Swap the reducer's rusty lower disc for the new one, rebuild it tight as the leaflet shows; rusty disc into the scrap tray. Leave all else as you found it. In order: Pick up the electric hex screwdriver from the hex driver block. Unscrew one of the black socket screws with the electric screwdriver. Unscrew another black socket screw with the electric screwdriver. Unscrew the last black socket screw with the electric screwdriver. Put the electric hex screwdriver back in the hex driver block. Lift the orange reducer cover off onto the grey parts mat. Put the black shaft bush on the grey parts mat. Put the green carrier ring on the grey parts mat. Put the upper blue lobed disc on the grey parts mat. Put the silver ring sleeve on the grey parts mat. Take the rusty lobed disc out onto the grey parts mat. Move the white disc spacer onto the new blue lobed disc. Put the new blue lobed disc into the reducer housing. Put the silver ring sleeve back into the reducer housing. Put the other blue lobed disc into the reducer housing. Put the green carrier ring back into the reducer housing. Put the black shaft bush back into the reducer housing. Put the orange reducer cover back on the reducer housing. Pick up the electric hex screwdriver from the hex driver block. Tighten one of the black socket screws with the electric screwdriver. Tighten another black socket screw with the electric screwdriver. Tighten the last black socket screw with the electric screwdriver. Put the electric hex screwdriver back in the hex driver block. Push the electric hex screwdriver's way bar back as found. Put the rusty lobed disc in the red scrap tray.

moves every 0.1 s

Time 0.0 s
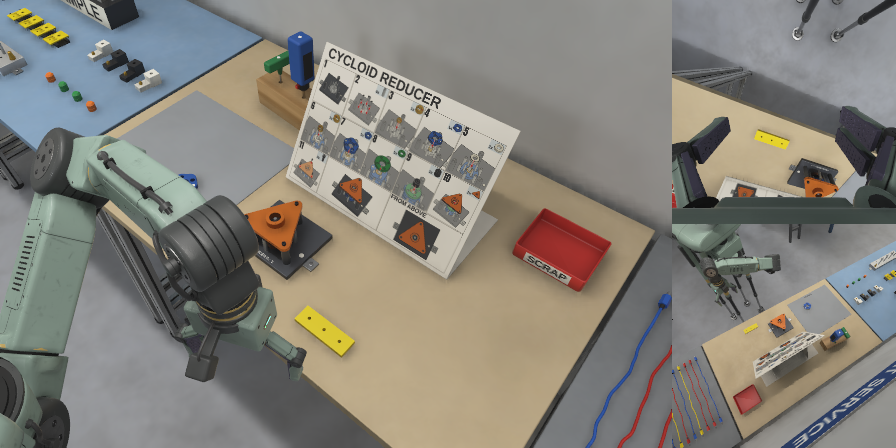C550 R470657327500600500405500532120e408628385

hold
B501501499
B503504498
B505508496
B508512494
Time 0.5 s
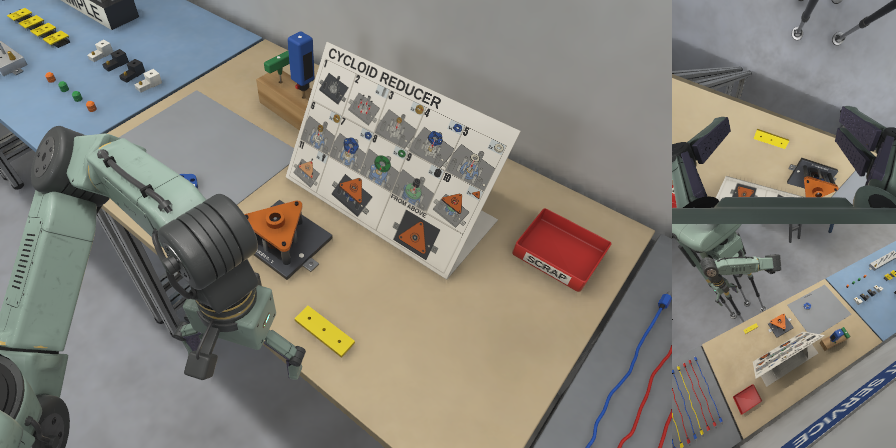C550 R470657328500600500405500532120e408628386

B511516492
B513520490
B516524488
B518527486
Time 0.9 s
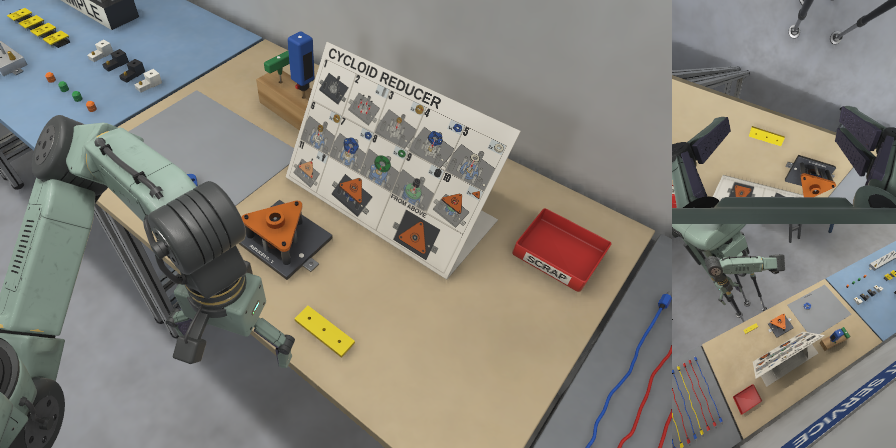C550 R466657333500600500406500535120e406628392

B521530484
B523533482
B525536481
B526538480
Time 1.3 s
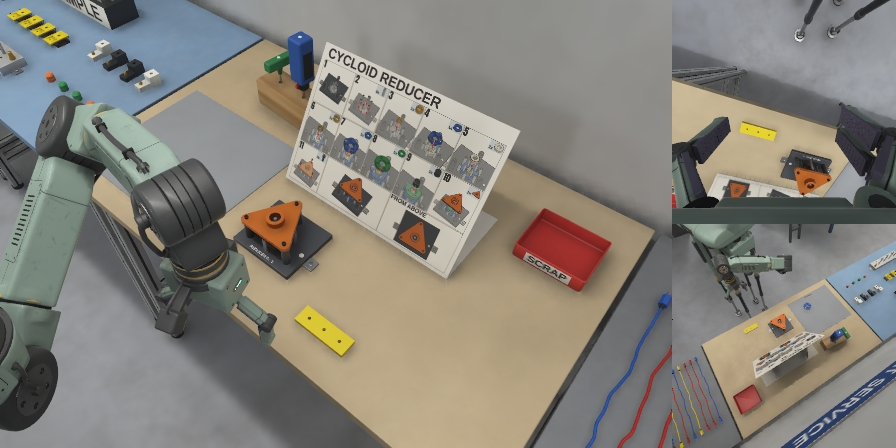C550 R461657340500600500408500539120e403628404

B527540480
B529542478
B530544477
B532545476
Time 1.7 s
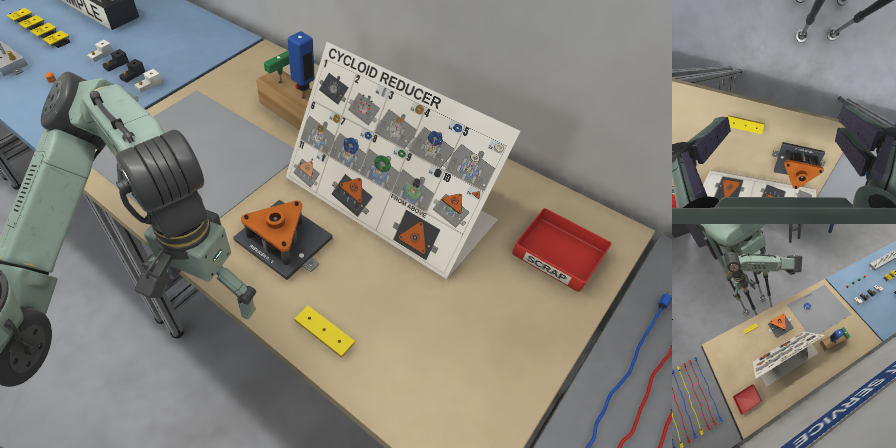C550 R454657351500600500410500544120e400628419

B532545476
B532546476
B531546476
B531545477
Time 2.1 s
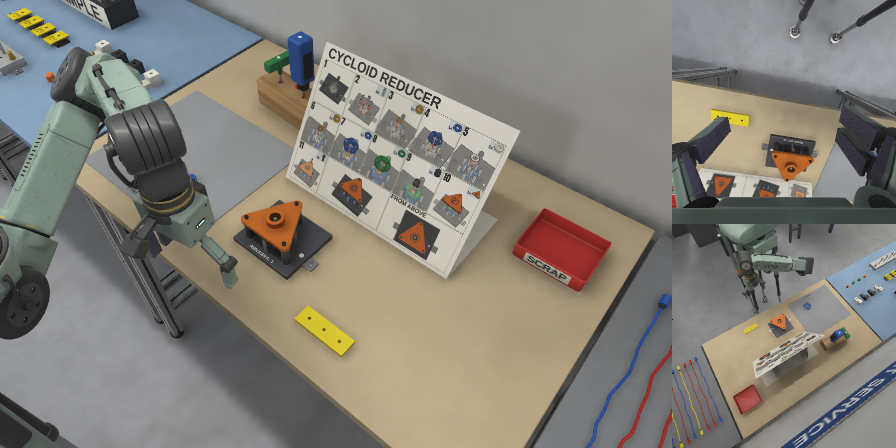C550 R446657366500600500414500551120e398628436

B531545477
B531544477
B530543477
B529541478
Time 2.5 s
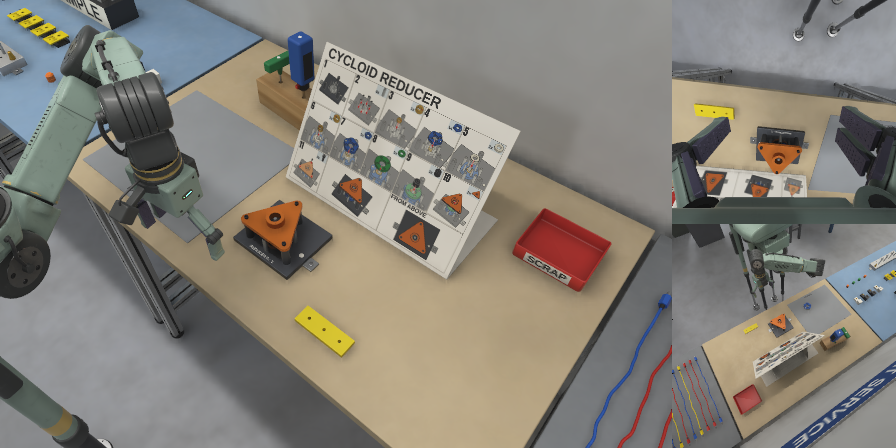C550 R440657379500600500418500557120e397628452

B527539480
B524536482
B523534482
B522532483
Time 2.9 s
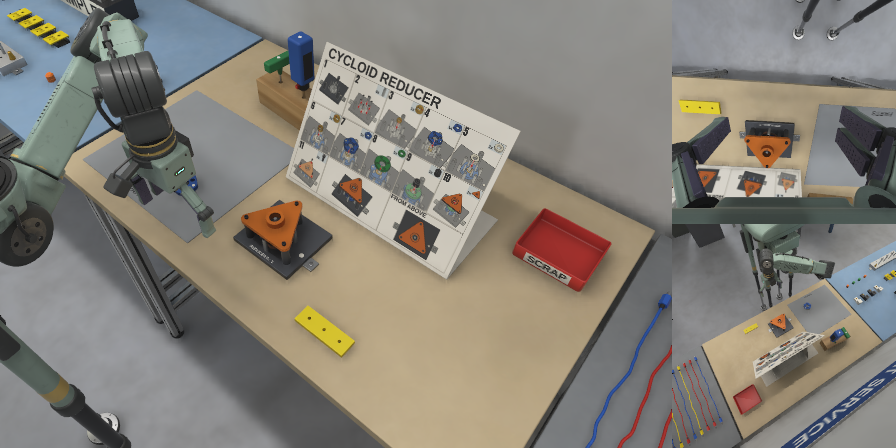C550 R436657390500600500421500561120e397628465

B520528485
B517525487
B514521489
B511517491
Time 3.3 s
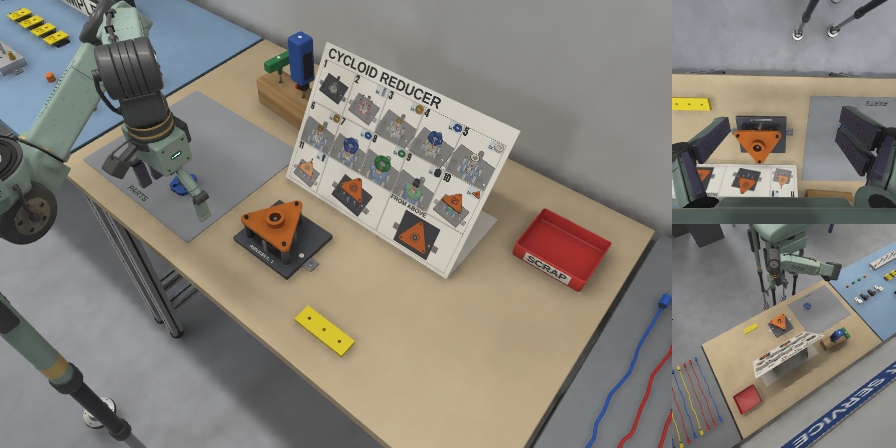C550 R434657397500600500423500564120e397628475

B509513494
B506509496
B503505497
hold
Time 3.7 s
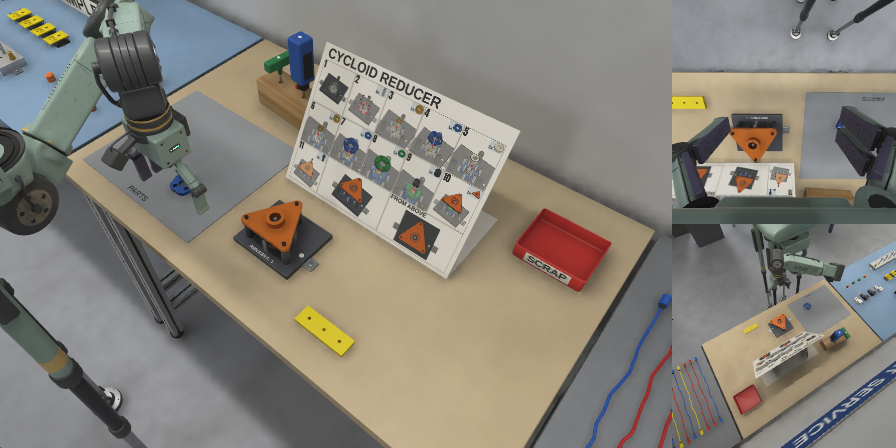C550 R433657401500600500424500565120e398628478

hold
hold
hold
R501500509
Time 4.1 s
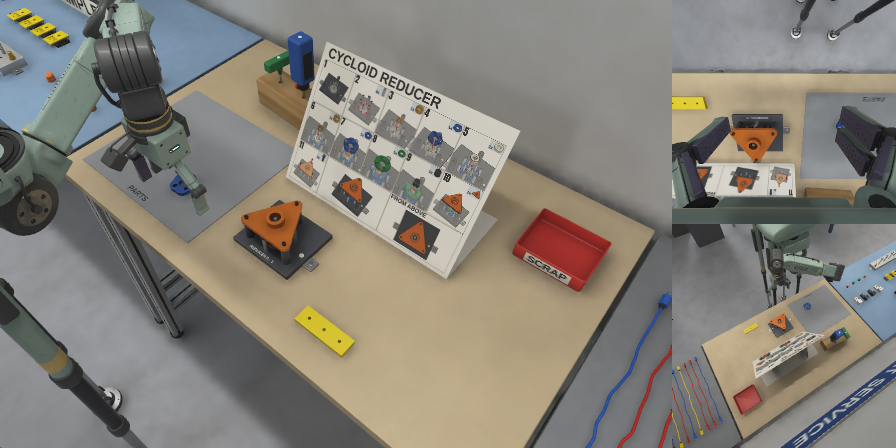C550 R433657401500600500424500565120e398628478

R503500520500501500500
R505501537501505499500
R507501549502510498493e471512522
R508501555503515497500e460506522
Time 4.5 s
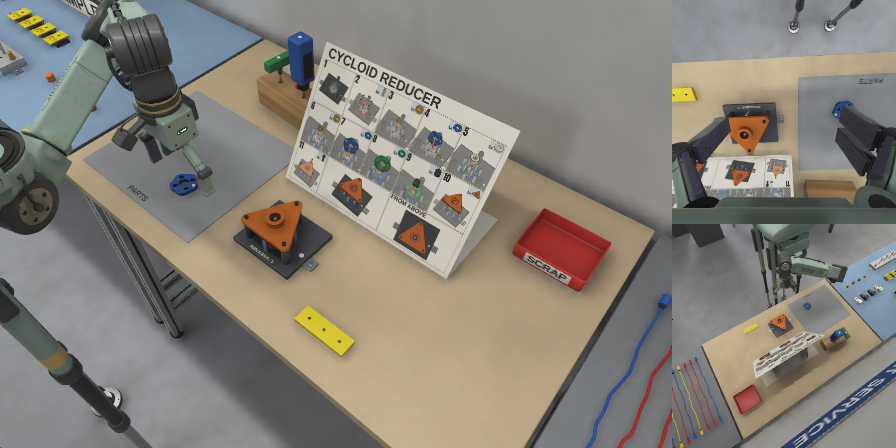C550 R435658415501600501429500571120e391633485

R508500557504520496488e454499518
R508500556504524495500e452498515
R509500557504526493493e452500513
R509500557504526493500e456506512
